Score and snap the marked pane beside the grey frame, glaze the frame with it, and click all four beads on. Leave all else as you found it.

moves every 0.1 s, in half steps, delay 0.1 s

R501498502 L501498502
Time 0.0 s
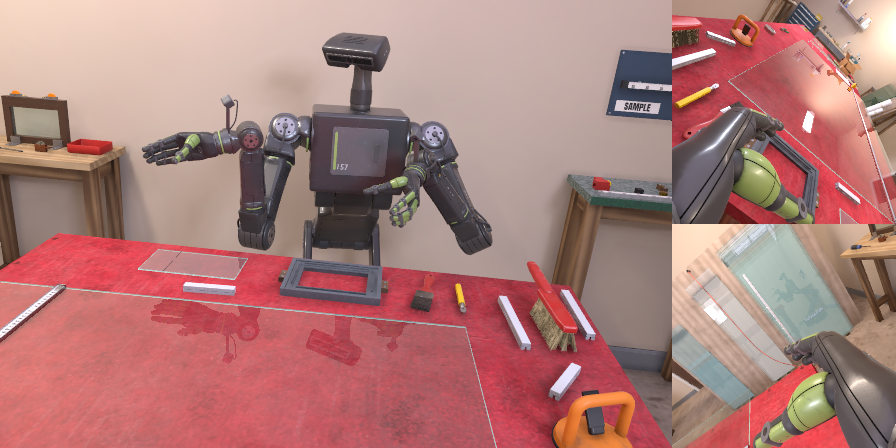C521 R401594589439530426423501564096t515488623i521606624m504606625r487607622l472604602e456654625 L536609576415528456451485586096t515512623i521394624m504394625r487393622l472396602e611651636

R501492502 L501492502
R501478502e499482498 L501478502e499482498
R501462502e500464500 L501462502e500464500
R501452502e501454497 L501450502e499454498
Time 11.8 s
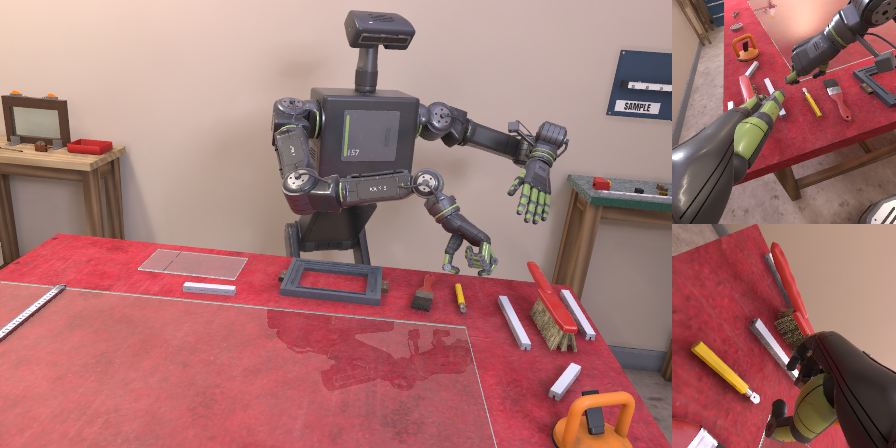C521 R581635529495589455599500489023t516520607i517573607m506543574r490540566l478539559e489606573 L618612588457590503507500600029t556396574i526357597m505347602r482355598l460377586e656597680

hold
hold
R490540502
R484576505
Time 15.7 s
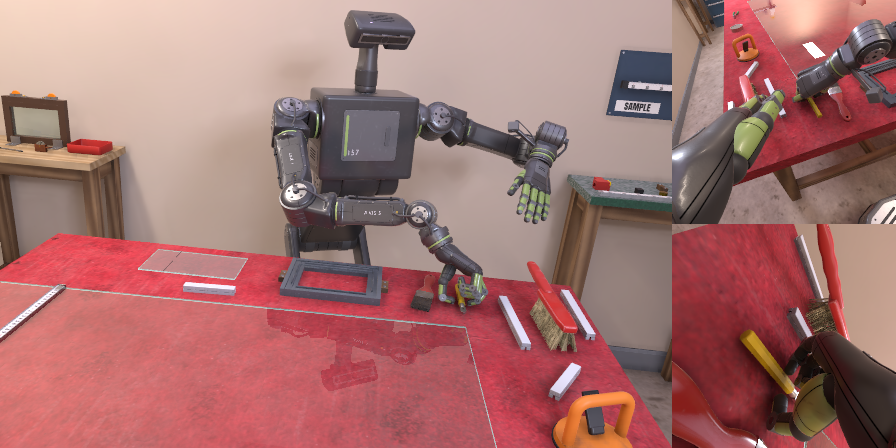C521 R579653530494589455599500487013t517527606i517565607m506543574r490540566l478539559e487615577 L618612588457590503507500600029t556396574i526357597m505347602r482355598l460377586e656597680

Rt501503500i501495500
Rt500503500i500496501
Rt500503500i500496501
Rt500503500i500496501
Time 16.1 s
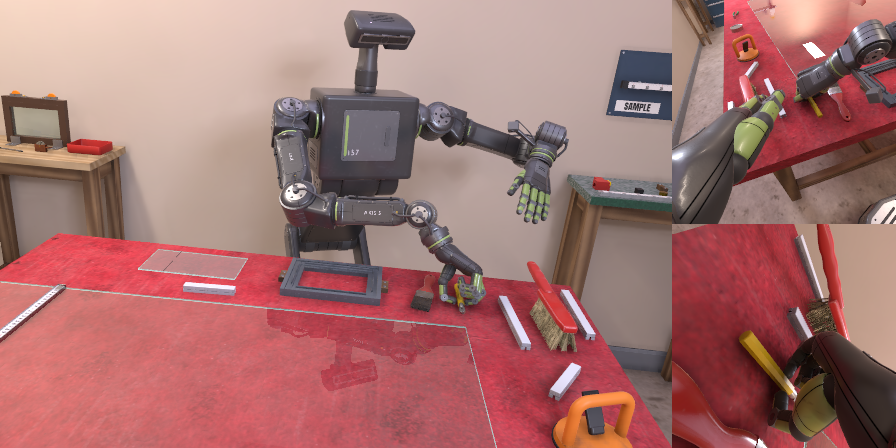C521 R579653530494589455599500487006t517531606i518560608m506543574r490540566l478539559e487615577 L618612588457590503507500600029t556396574i526357597m505347602r482355598l460377586e656597680

Rt500504500i500495500
Rt500501499i500498499
Rt501505497i501495497m500500498r500501498l501500498
Rt501509495i502491495m500500497r500500497
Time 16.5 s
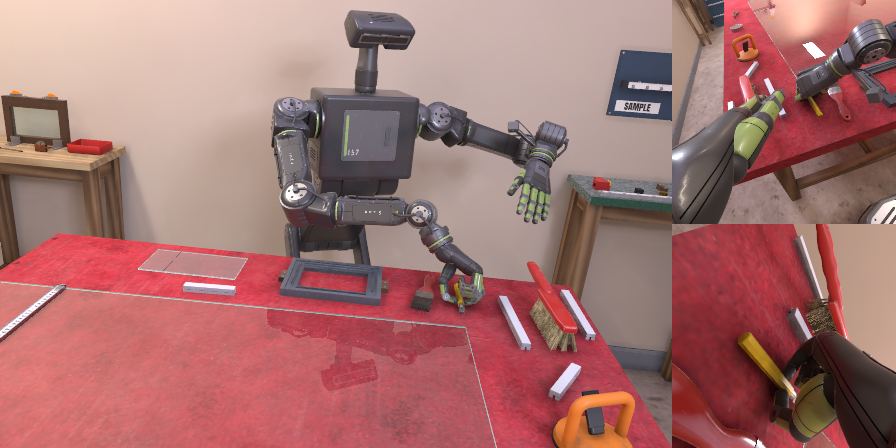C521 R579653530494589455599500487004t517532607i518558608m506543574r490540566l478539559e487615577 L618612588457590503507500600029t556396574i526357597m505347602r482355598l460377586e656597680

Rt501510495i502491495m500500497l501500497
Rt501510495i502489494m500500497r500500497
Rm500500497r500500497l501500498
Rm500500497r500500497l500500498
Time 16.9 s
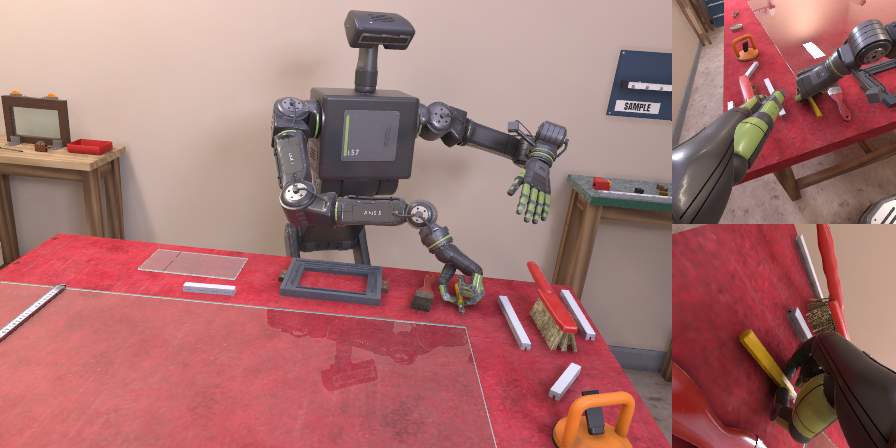C521 R579653530494589455599500487002t518534606i519558607m506543571r490540563l479539557e487615577 L618612588457590503507500600029t556396574i526357597m505347602r482355598l460377586e656597680

Rm500500497r500500497l500500498
hold
Rm500500497r500501497l500501498 L496498500
R497498501 L485498494496500498500
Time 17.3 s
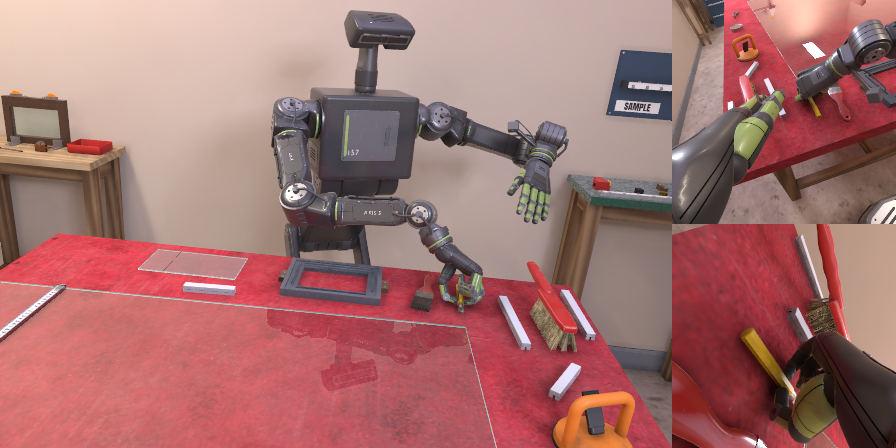C521 R579653530494589455599500487002t518534606i518558608m506543567r490540559l479540554e487615577 L618612588457590503507500600029t556396574i526357597m505347602r482355598l460377586e656597680

R497490501m500500497l500501498 L472498488492500494500
R497470501 L460498482489498490500
R497448501501502498500t500506497i502492496m500501498r500501499l500501499 L450498479486498488500
R488428505509504496500t500503499i501494498l500501499 L445498476485498490500
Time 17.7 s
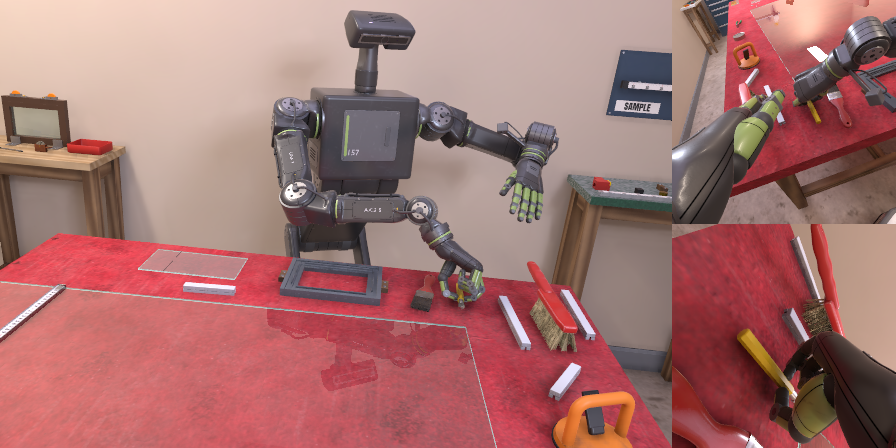C521 R579648530494589455599500487002t518534606i518558608m506544563r490541557l478541552e487613576 L610613584463593495506507600029t556396574i526357597m505347602r482355598l460377586e655600676

R479420510519508489500m500502499 L445498476485498490500
R470428514529514483500t500504498i501494497r499501499 L445498476484500487500
R462442517537516481500 L445498476484500487500
R458448517542518479500r499501499 L447498475486498488500
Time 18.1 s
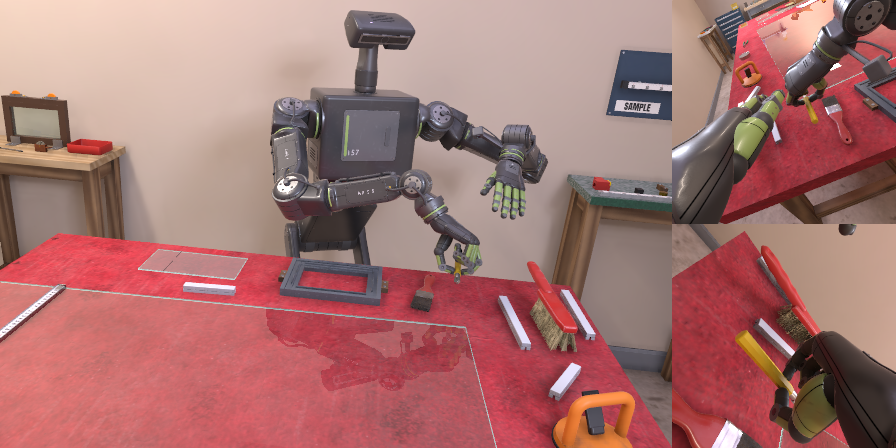C521 R574633533502596474597492477003t518533606i519558608m506546562r490542556l478542551e482610574 L599613578471594484507518598029t556396574i526357597m505347602r482355598l460377586e653606667

R459450519542518479500 L447500475486498488500
R459450519542518479500t500505497i501493496r500501500 L445500476483498489500
R459450519543518477500t500504498i501494497 L447500477483498489500
R459450519543518477500t500505497i501493496 L448500475486500488500
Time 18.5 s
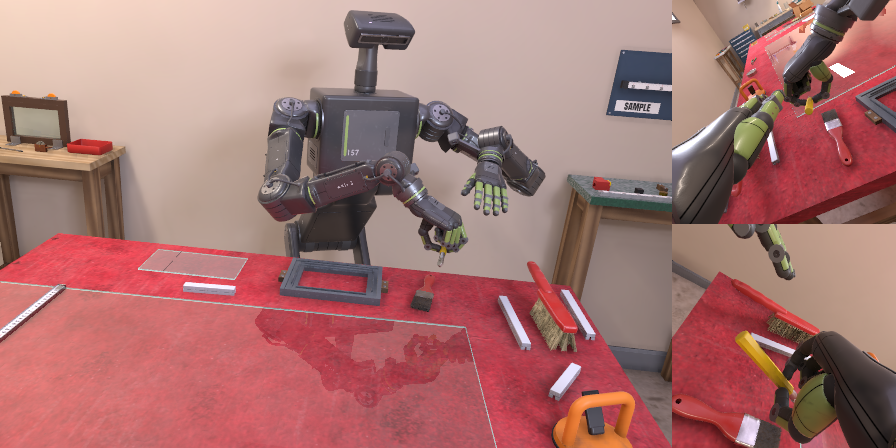C521 R566623539518598503591485460003t518533606i519558608m506546562r490543556l478542551e474611574 L588613573479594473507529595029t556396574i526357597m505347602r482355598l460377586e647613656

R458452521540518478500t500504498i501494497 L446500474486500488500
R457452518540516478500t500505497i501493496 L445500476486498488500
R457454518542516479500t500504498e462510508 L447500477484498487500
R458452521542518479500i501494497e461512509 L447500477484498487500
